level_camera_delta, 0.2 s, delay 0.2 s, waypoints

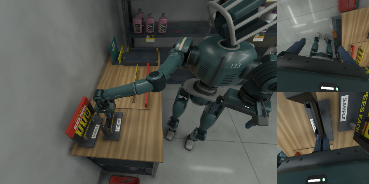R -231 719 419, -1 100 1, -100 -1 5, 4. L 318 444 236, 0 100 0, -87 0 50, 110. Base. Camera 863, -4 76 65, 100 5 0

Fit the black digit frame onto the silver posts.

R500500500500500500520 L500500500 B500500500
